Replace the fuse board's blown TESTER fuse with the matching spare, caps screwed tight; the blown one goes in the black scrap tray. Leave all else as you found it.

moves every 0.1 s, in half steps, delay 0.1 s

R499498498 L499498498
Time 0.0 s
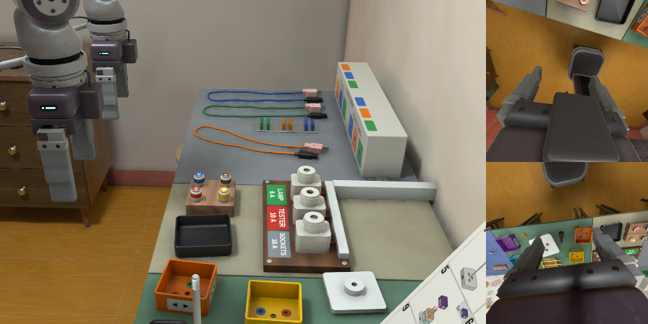C530 R445590397499600500499500600094e405480374 L442600478501600500501500400094e407483464

B502503499
B507511498
R498500501 B513521496
B519531495
B525539493
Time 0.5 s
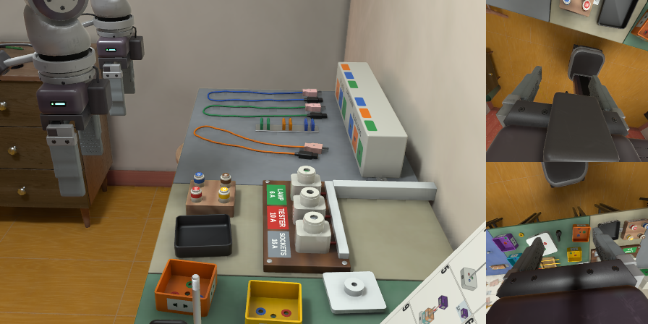C530 R448590402499600500500500600094e408480379 L446599483501600501500501400094e411483469

B530546492
B533550491
B534553490
B534553490
B532551490
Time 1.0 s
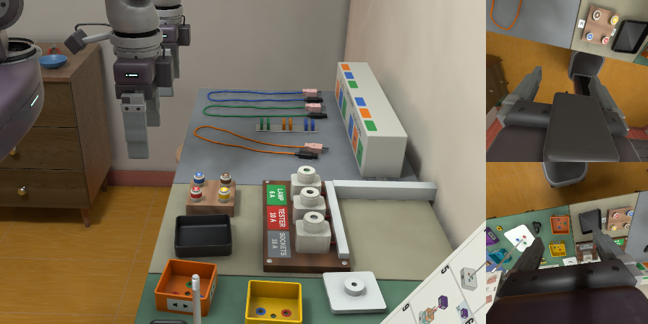C530 R463590424499600500502500600094e423480402 L464599505500600500497500400094e429483492

L496498498 B530547491
B526541493
B521533494
B515524495
B509514497
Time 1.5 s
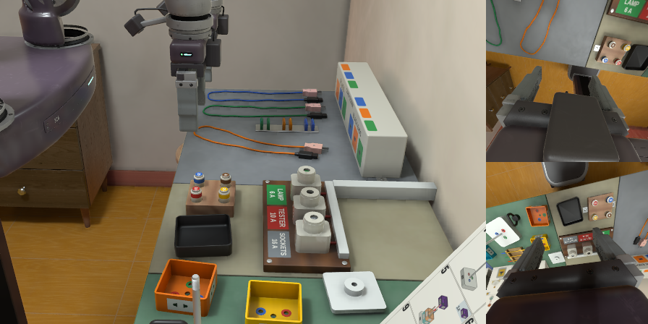C530 R480591447499600500506501600094e438480424 L484600527500600500494500400094e446483514

hold
hold
hold
hold
hold
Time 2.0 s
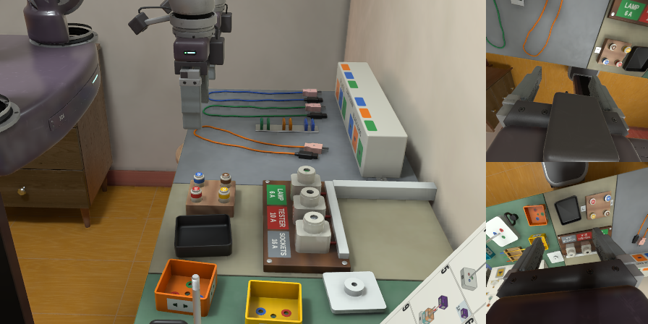C530 R481590447499600500506500600094e440480428 L485599528501600501494501400094e449483517

hold
hold
hold
R511508502502510499462
R532520506500524497500
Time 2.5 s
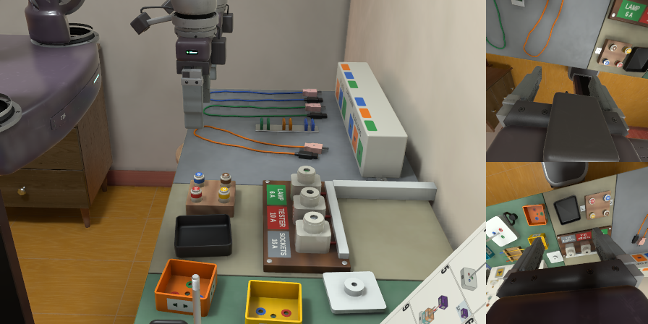C530 R482591448499600500507500600094e440480428 L485599529501600500494500400094e449483517

R554534512499544498500
R571544517500562500500
R579548518502572499500
R580550520502576499500
R580550520500578497500
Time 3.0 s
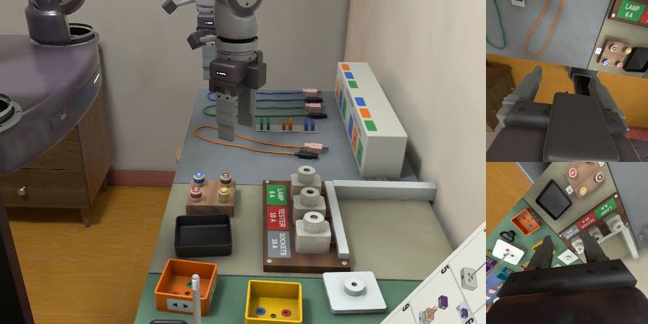C530 R500602452499600500556501583056e455491433 L486600529501600500494500400094e449483517

R580550520500578497500
R579550518500578497500
R579554518502578496500
R576558518502578496500
R571562517500578497500
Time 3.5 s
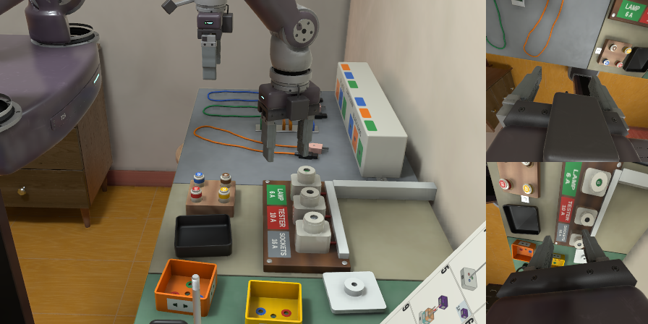C530 R521617458499600500597501524056e471511438 L485600529501600500494500400094e449483517

R557560512500576497500
R539552508502572496500
R521534504502560496500
R510518500500542497500
R503508498502522499500
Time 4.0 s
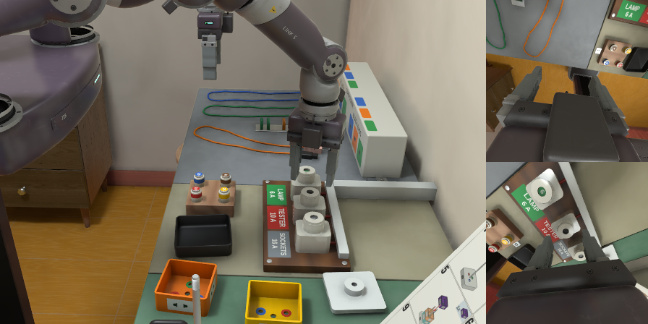C530 R533630460499600500594501465056e480532440 L485600529501600500494500400094e449483517

R499502498502508499500
R499500498
hold
R499498498
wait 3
R496496498
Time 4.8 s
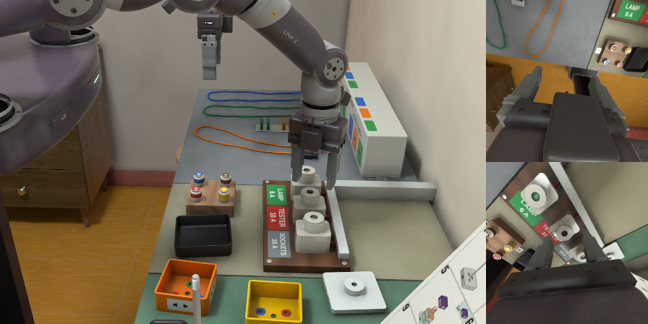C530 R534631461500600500590500455056e480534440 L485600529500600500494500400094e449483517

R495496496
hold
hold
hold
R496514501
R492530503
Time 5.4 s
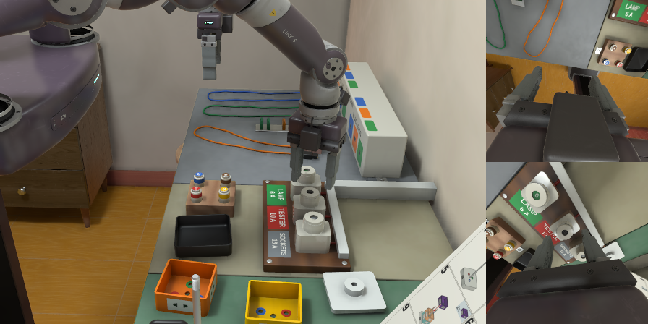C530 R533631460500600500590500455056e480533440 L485600529500600500494500400094e449483517

R492538503
R496536501
R496530498
R499520498
R499510498
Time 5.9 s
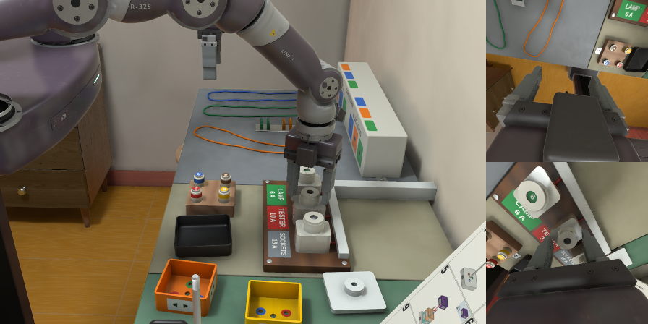C530 R532641461500600500590500455056e481540441 L485600529500600500494500400094e449483517

hold
hold
R499498498500500500460
R499498498500500500460
R498498497500500500460
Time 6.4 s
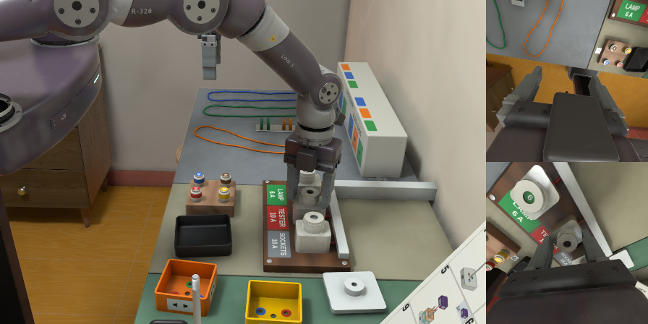C530 R532642461500600500590500455053e481541441 L485600529500600500494500400094e449483517

R496496498500500500490
R496496498500500500490
R496496498500500500490
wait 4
R497496500500454500500
R497496500500410500500
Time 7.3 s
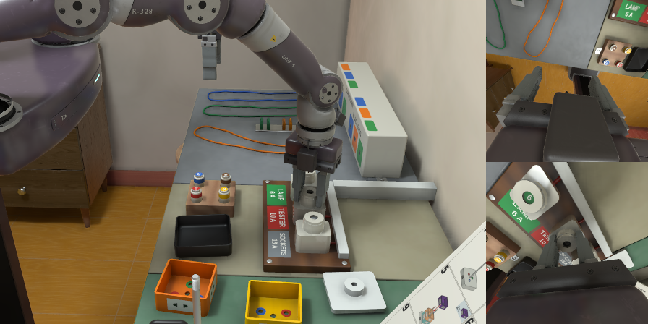C530 R532642461500600500590500456034e481541441 L485600529500600500494500400094e449483517

R496496498499394498500
R496496498499392498500
R496496498499390498500
R496496498499392498500
R496496498499394498500
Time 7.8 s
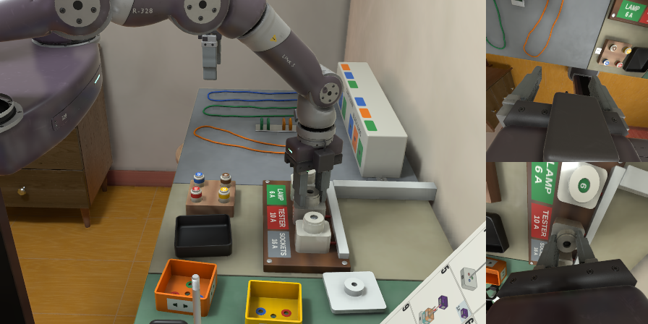C530 R532642461500600500589500546034e481541440 L486600529500600500494500400094e449483517

R496496498499394498500
R496496498499394498500
R495496496499394498500
R495496496499394498500
R495496496499394498500
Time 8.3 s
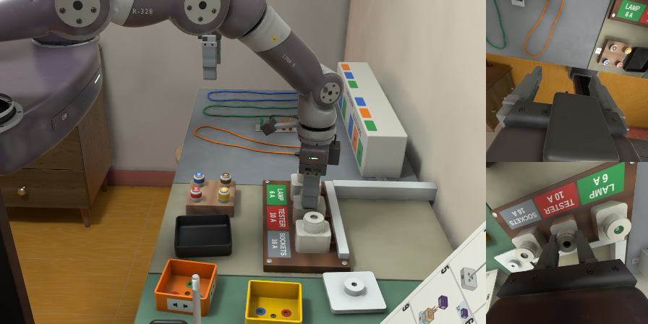C530 R533642461500600500507500600034e481541440 L485600529500600500494500400094e449483517

R495496496499394498500
R495496496499392498500
R495496496499392498500
R495496496499394498500
R496496495499394498500
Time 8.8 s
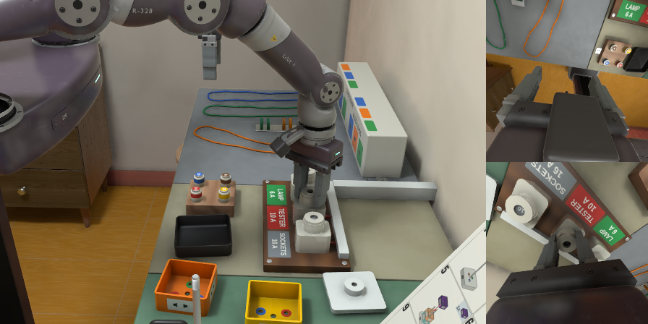C530 R533642461500600500419499559034e481541440 L485600529500600500494500400094e449483517

R496496495499394498500
R496496495499394498500
R496496495499394498500
R496496495499394498500
R496496495499394498500
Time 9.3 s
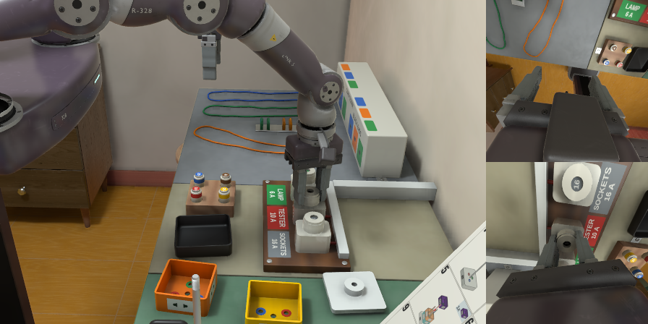C530 R532642461499600500407499462034e481542440 L485600529500600500494500400094e449483517

R496496495499392498500
R498496494499392498500
R499496496500394497500
R499496496500400497500
R498492497500432497500
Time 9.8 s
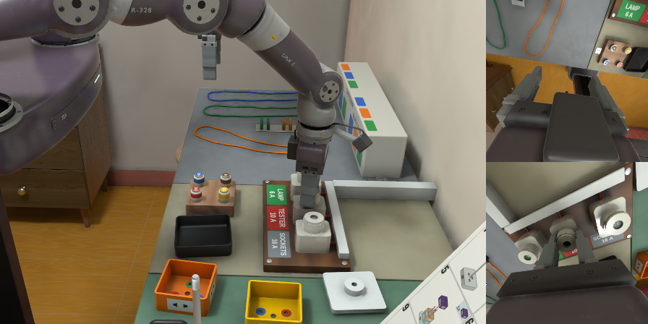C530 R532642461499600500483500401034e481541440 L485600529500600500494500400094e449483517

R498490497500466497500
R498488497500486497500
hold
hold
R499492498500502497515
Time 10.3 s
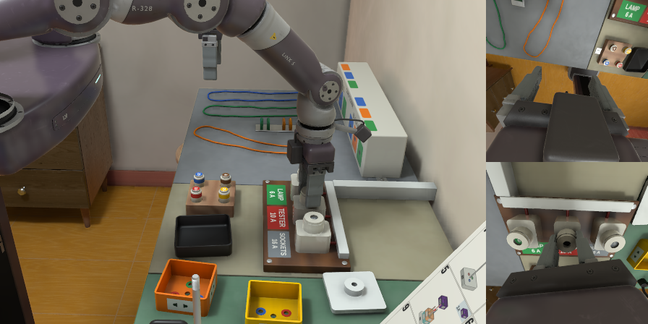C530 R532641461499600500518500402034e481541441 L486600529500600500494500400094e449483517

R499496498500510497500
R499498498502548499500
R499502498500588500500
R499500498500606500500
R499498498502610499500
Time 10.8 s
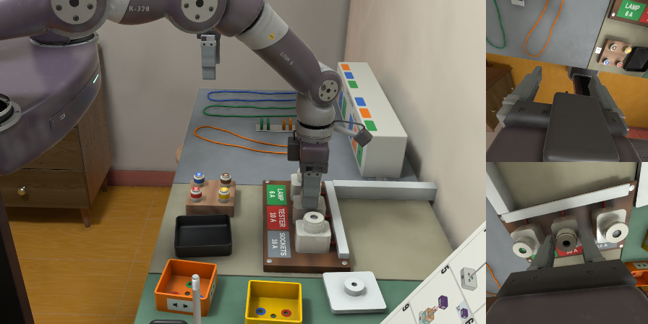C530 R532641461500600500483500401049e481541441 L485599529501600500494500400094e449483517

R499498498502610499500
R496498498500610500500
R496498498501610502500
R499498498503610500500
R499498498502610499500
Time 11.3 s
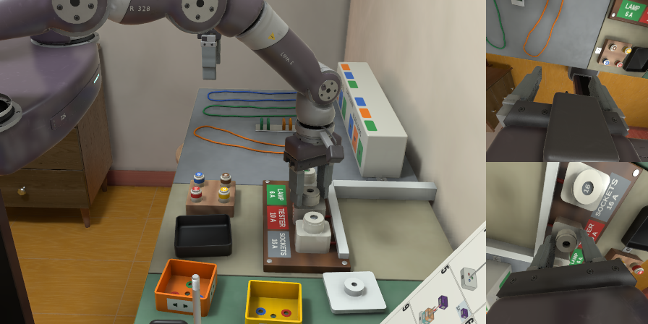C530 R532641461500600500406500465049e481541441 L485600529501600500494500400094e449483517

R499498498500610500500
R499498498500610500500
R499498498500608500500
R496498498502608499500
R496498498502610499500
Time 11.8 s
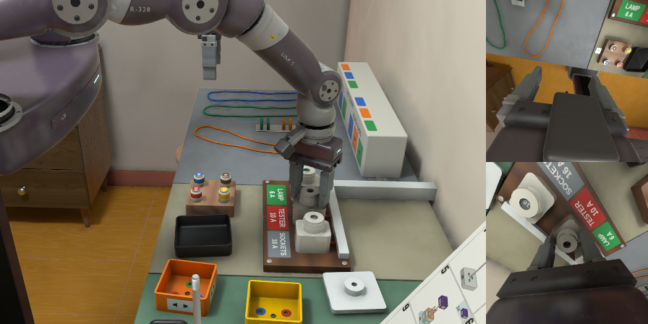C530 R532641461500600499423500563049e481541441 L485600529500600500494500400094e449483517

R499496498503610500500
R499496498503610500500
R499498498500610500500
R499498498500610500500
R497498500502610499500
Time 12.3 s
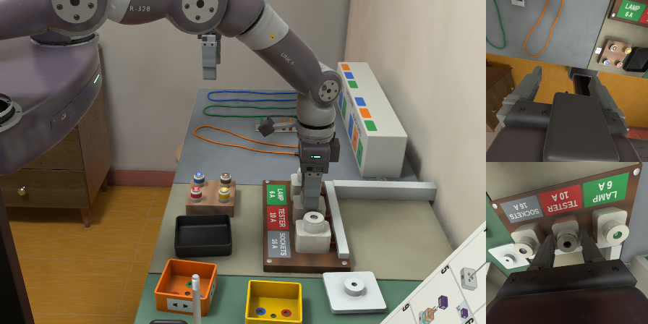C530 R532641461500600500516500599049e481541441 L485600529500600500494500400094e449483517

R496498498502610499500
R498498497502610499500
R499498498502604499500
R499498498500576500500
R497498500500544500500e506498501 Le502500499
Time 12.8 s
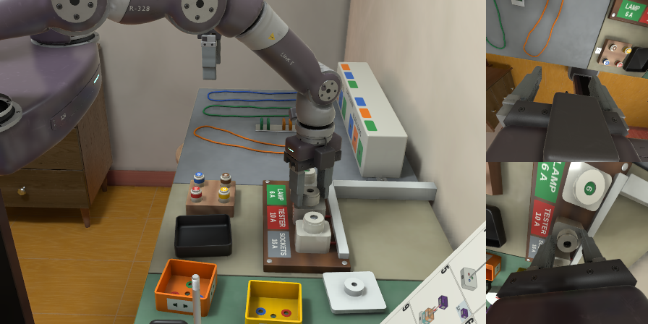C530 R532641461500600500593500537049e481541441 L485600529500600500494500400094e449483517

R497498500502518499500
hold
R498498497500500500500
R498498497500500500460
R499498498500500500460
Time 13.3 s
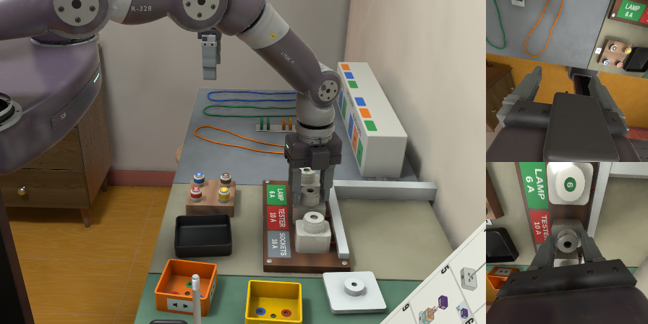C530 R532641461500600500598500517049e481540441 L485600529500600500494500400094e449483517

R499498498500500500460
hold
R496498498500492500500
R496498498500454500500
R496498498498412501500
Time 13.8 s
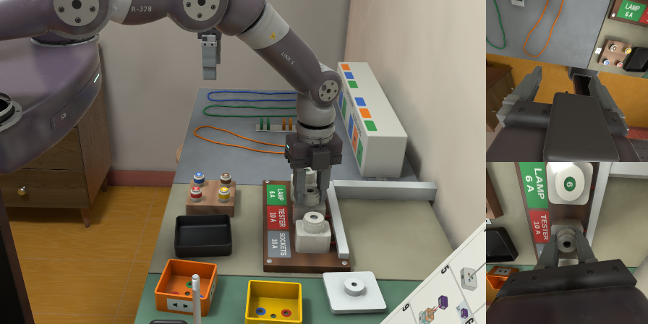C530 R532641461501600500598499519034e481540441 L485600529500600500494500400094e449483517

R496498498498394501500
R496498498498390501500
R496498498498390501500
R496498498497390500500
R496498498497390500500
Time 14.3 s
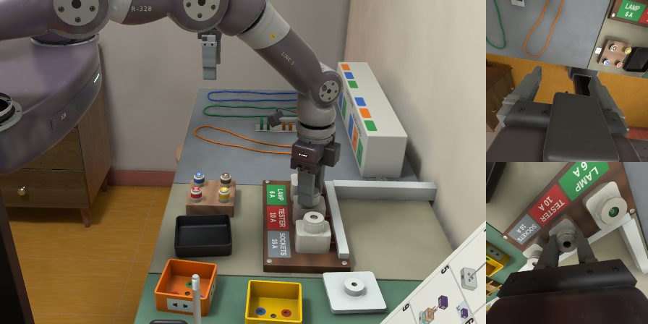C530 R532641461500600501542499591034e481540440 L485600529500600500494500400094e449483517

R496498498497390500500
R496498498497390500500
R496498498496390498500
R496498498496390498500
R496498498498390497500
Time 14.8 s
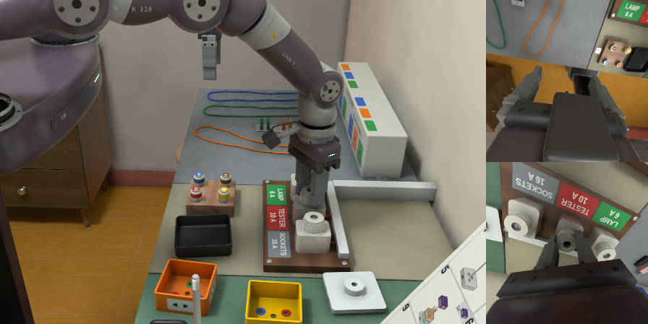C530 R532641461499600501442499582034e481540440 L485600529500600500494500400094e449483517

R498498497498390497500
R498498497498390497500
R498498497498390497500
R498498497499390496500
R498498497499390496500
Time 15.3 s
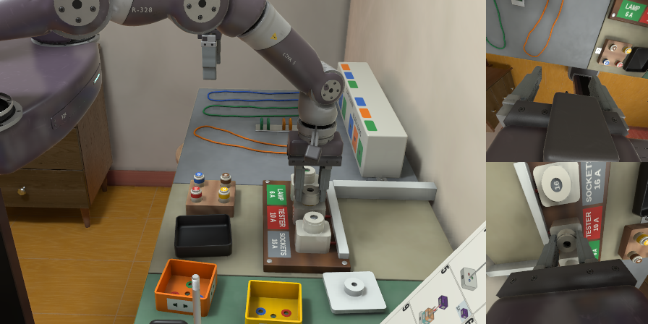C530 R532641461499600500400499491034e481541440 L485600529500600500494500400094e449483517

R498498497499390496500
R498498497500392497500
R498498497500392497500
R498498497500390497500
R498496497500396497500
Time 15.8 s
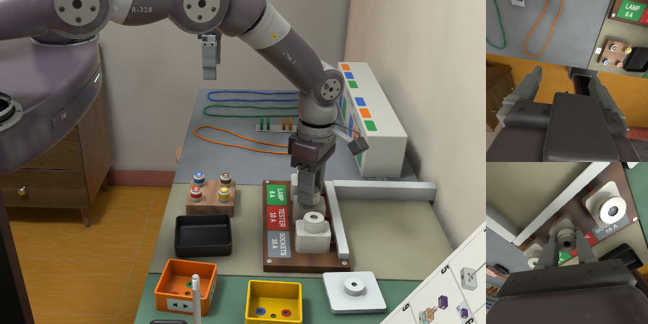C530 R532641461499600500458499409034e481541441 L485600529500600500494500400094e449483517

R499494498500424497500
R499490498500456497500
R499490498502480499500
hold
hold
